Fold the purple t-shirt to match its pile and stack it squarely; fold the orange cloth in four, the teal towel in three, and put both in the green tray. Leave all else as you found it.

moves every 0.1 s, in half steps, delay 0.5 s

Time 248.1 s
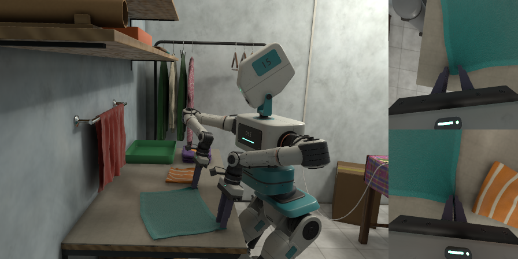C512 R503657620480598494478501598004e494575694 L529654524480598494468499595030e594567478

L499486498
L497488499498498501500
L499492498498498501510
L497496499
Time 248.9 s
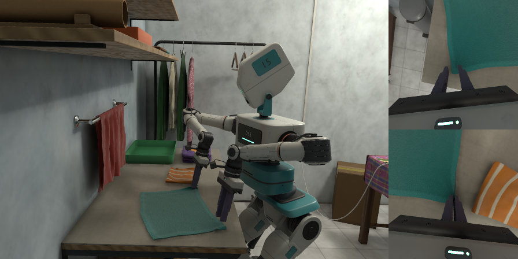C512 R503657620480598494478501598004e494575694 L528648523479597492466501594030e595564478

L487500506
L484500508
L482500509
L478500511498498501500e474488511
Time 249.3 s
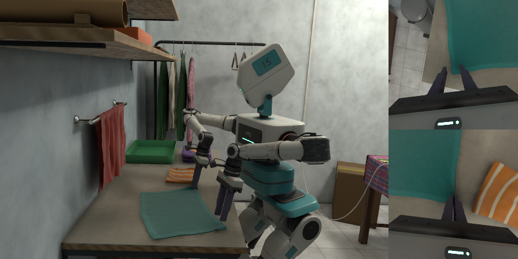C512 R503657620479598494478501598004e494575694 L528647523479597491465501594040e594564479

L477500512e472488512
L475498513e472492512
L472500512500498500500e471492513
L472500515498498501500
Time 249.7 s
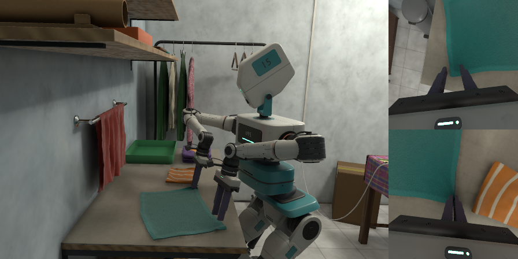C512 R503657620479598494478501598004e494575694 L525647525479597490464502593040e591563480

L470500516
L467498515
L464500517500498500500
L462500518498498501500
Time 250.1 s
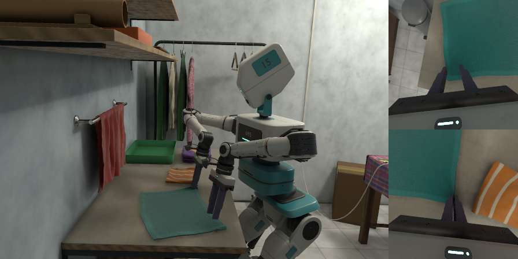C512 R503657620479598494478501598004e494575694 L519647527479597489463502593040e583561483

L461500521
L460500522
L455500522499498503500
L453498523
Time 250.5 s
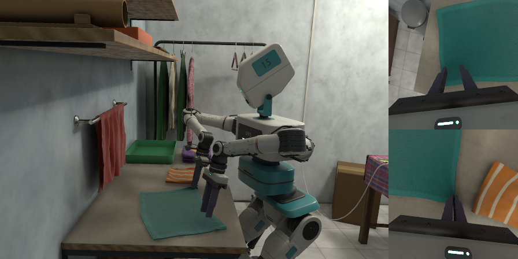C512 R503657620479598494478501598004e494575694 L513647530479597488463503593040e577560486

L453500523
L452500524
L448500526498498501500
L447500528
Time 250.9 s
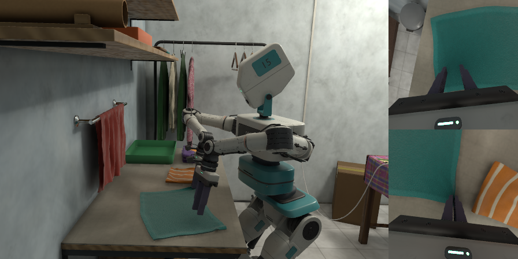C512 R503657620479598494478501598004e494575694 L504647535479597487462504592040e566560493

L445498529
L445498529
L444500531498498501500e463504548
L441500531
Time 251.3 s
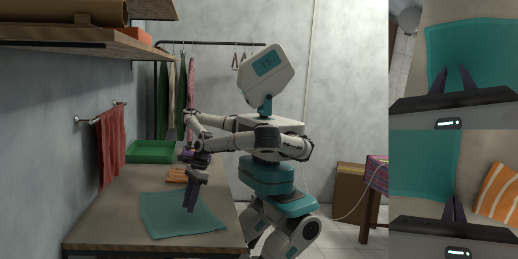C512 R503657620479598494478501598004e494575694 L493647540478597487461504592040e557561500

L440500532499498503500
L438500533
L439500534
L442500532498498501500
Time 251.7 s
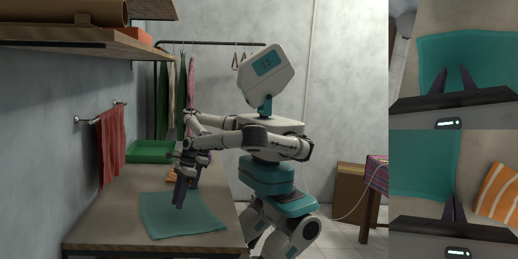C512 R503657620479598494478501598004e494575694 L481647547478597486460505591040e549563510

L446500530
L451500527
L455498522499500503500
L463498520
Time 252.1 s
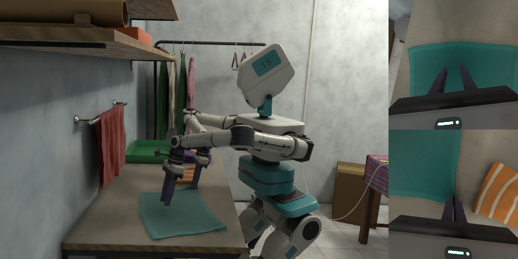C512 R503657620479598494478501598004e494575694 L468647554478596485458505591040e541567522

L468500517
L473500514
L480500510
L490500506
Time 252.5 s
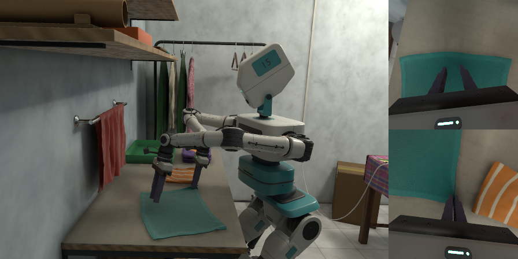C512 R503657620479598494478501598004e494575694 L457647560479596484458506590040e535572536

hold
hold
hold
R500502500 L500500500498498501500 B500500499
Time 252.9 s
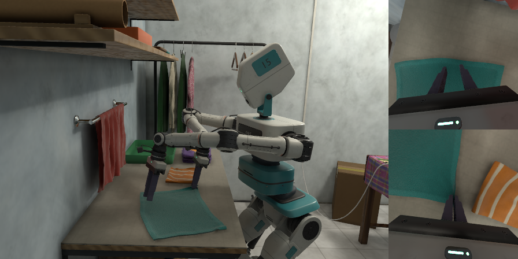C512 R503657620479598494478501598004e494575694 L450647564478596484458506590040e534575545

R499502498500498500500 L499500503498500501500 B500500497
R498502497 L497500507 B500500494
R500500496 L496500509500502500500 B500500492
R500500493500498500500 L497500514 B500500489
R499500491500496500500 L497500514500502500500 B500500486
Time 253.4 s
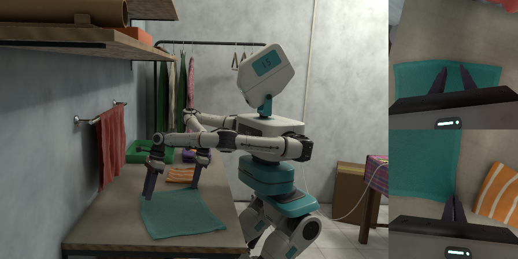C512 R503657620480598494478501598004e494575694 L450647564478596483457506590040e533575546

R499502487500496500500 L497500514 B500500484
R500502484500496500500e493492481 L497500514500504500500 B500500482
R499500479500494500500 L497500511 B500500480
R498500478500492500500 L498500508 B500500479
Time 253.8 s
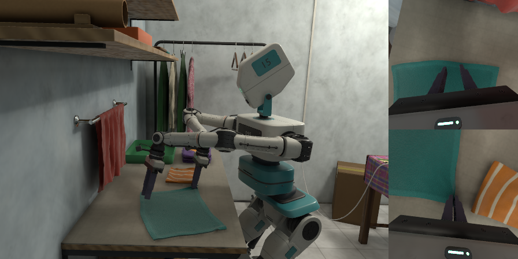C512 R503657621479598494479501598004e496575696 L448647569477596483460506591040e532576550

R497502476500492500500 L498500508 B500500478
R497500476500492500500 L499500505500502500500 B500500477
R498500473500492500500 L500500504 B500500477
R497500472500492500500 L499500503 B500500477
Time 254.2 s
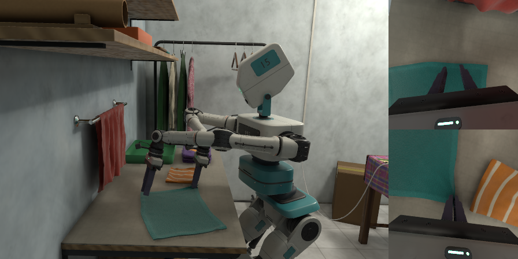C512 R503657623479598495481501598005e499574697 L445647579476596485467506594040e528577557

R497502472502492499500 B500500478
R497502472502492499500 L499502498 B500500479
R497500472500492500500 L500502496 B500500481
R498500473500492500500 L500500493500498500500 B500500482
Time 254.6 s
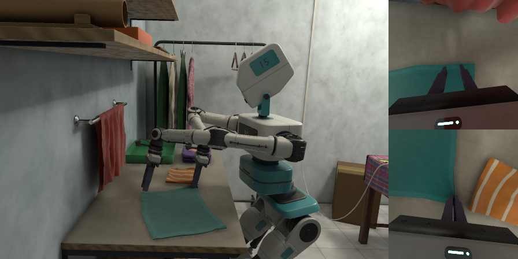C512 R503657624479598495482501598004e503574699 L443647591475596487474506596040e525577564

R498500473500492500500 L500498493 B500500484
R497500476500492500500 L501500490 B500500486
R497500479498494501500 L500500488500498500500 B500500489
R499502482498494501500 L500500488 B500500492
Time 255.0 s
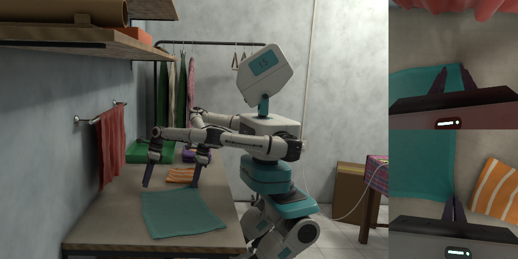C512 R503657624479598496482501598004e506574699 L442647602474596489480506598040e522577568

R500502484 L500500488500498500500 B500500495
R499500487500496500500 L500500484500498500500
R499500491 L501500486500496500500
R499502494499498498500 L501500490
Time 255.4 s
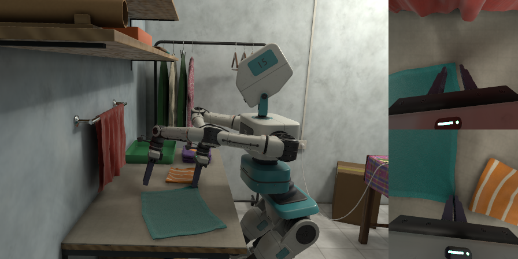C512 R503657623480598495481501598004e507574699 L442647607474596489484506598040e520577569

L500500493
R499500498
hold
hold
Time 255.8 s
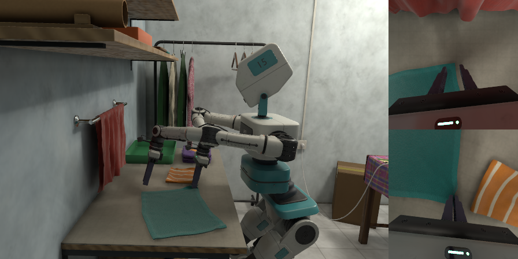C512 R503657621479598494479501598004e507575697 L442647606474596489483506598040e519576567

R500500500 L500508500
L499516503
L499522503
L499524503
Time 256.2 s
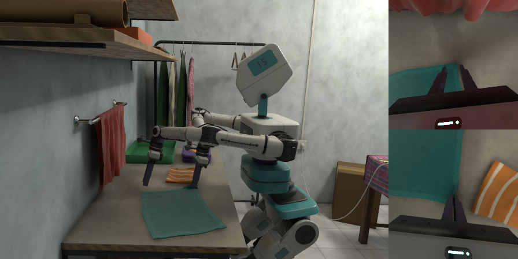C512 R503657620480598494478502598004e507575697 L442647605474596489482506598040e518575566

L499526503
L498524504
L497520502
L498518501
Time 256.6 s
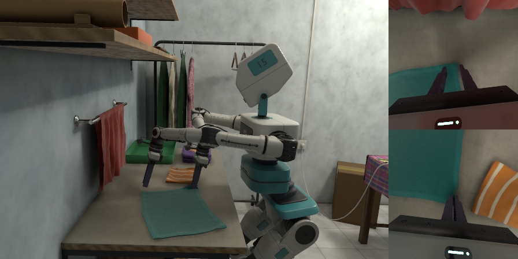C512 R503657620480598494478502598004e507575697 L442650605474596489482506598040e518577566

L498512501
hold
hold
hold
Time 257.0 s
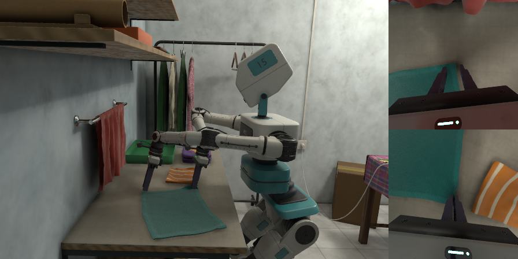C512 R503657620480598494478502598004e507575697 L442655606474596489482506598040e519580568

hold
L500502500
L500508500
L500512500
L500510500
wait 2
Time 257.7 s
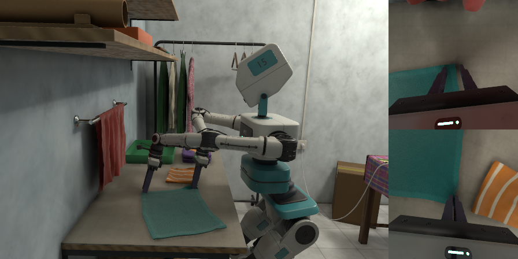C512 R503657620480598494478502598004e507575697 L441656606474596489482506598040e519581569

hold
L500502500
L500504500
L500504500502498499493
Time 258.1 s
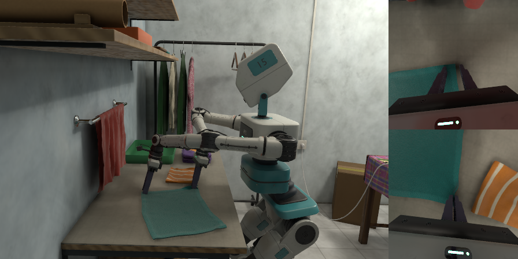C512 R503657620480598494478502598004e507575697 L441658606474596489482507598040e519582569

hold
L500504500500500500500
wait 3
L499504503503500501493
hold
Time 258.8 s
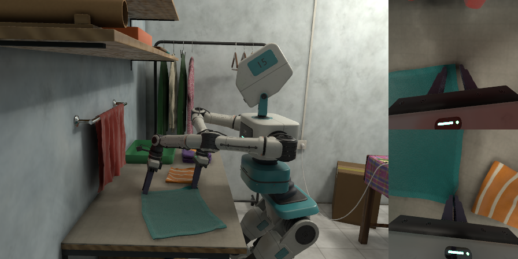C512 R503657620480598494478502598004e507575697 L441658606474596489481506598038e519583569

hold
L499506503500500500497
L499506503500500500492
hold
hold
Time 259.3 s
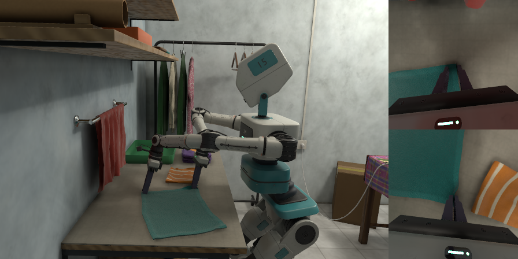C512 R503657620480598494478502598004e507575697 L441658606474596489481506598027e519582569

hold
L500506504502502499493
hold
hold
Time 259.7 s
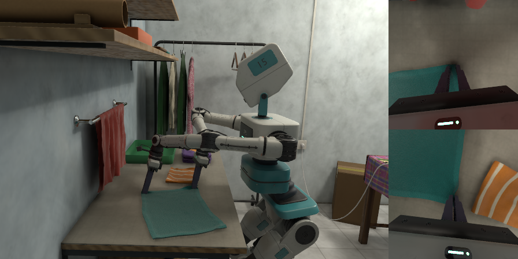C512 R503657620480598494478502598004e507575697 L441658605474596488481507598020e519583569

hold
L500506504503500501493
L500506504503500501493
L500508504
hold
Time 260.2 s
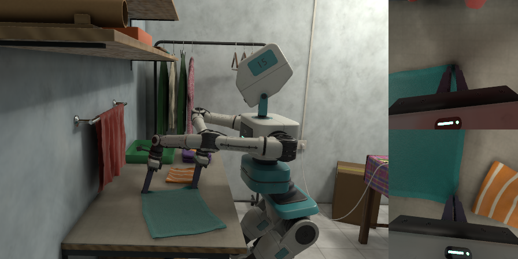C512 R503657620480598494478502598004e507575697 L441658605474596488482507598014e519583569

hold
hold
hold
L500506504
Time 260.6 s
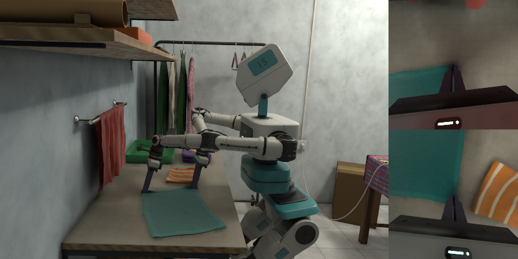C512 R503657620480598494478502598004e507575697 L441658605474596489482506598006e519582568

hold
hold
L500508504
hold
hold
hold
L500506504
hold
L500508504
hold
hold
hold
L500506504
hold
hold
L500508504
hold
hold
hold
L500506504
hold
L500508504
hold
hold
hold
L500506504
hold
L500508504
hold
hold
hold
L500506504
hold
L500508504
hold
hold
hold
L500506504
hold
L500508504
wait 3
L500506504
hold
hold
R500498500 L500504504
R499494498 L499500503
R501492497 L501496502
R500490496 L502490499503500501500
R501486495 L501486495504500500500
R500482493 L500482493
R501482490 L501480490502500499500
R502480487 L502478487503498501500
R504478484498498501500 L502478485504498500500
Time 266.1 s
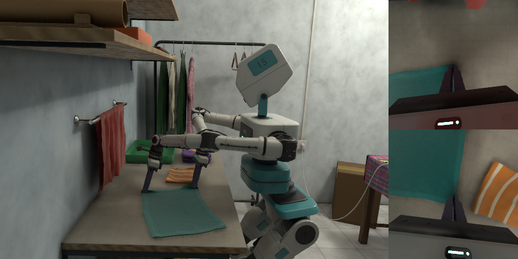C512 R503656620480598494478502598004e507574697 L442658606474596489482506598005e518581567

R504478484 L503478482504500500500
R504480484 L505478481
R504480479497500499500 L504478479504500500500
R506480475 L504478476
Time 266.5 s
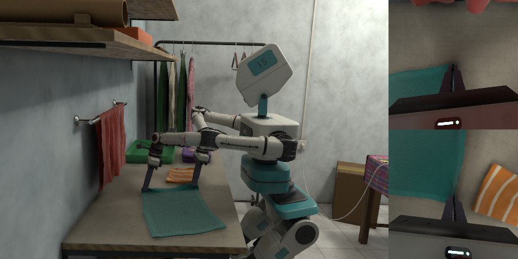C512 R503652618480598494478502598004e507573696 L442654604474596491482504598005e518579564

R505480474 L507480473503500498500
R506482471 L507480473503500498500
R507482470 L507482470504498500500
R506484468498500501500 L506484468
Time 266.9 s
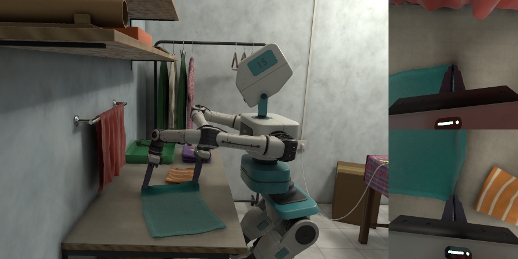C512 R504647614479598493477502597004e507570693 L443649600474596494481501598005e517574555

R506488468 L505486466503500501500
R505490466 L506488468504500500500
R507490465498498501500 L507490465
R508490463 L509490464504500500500
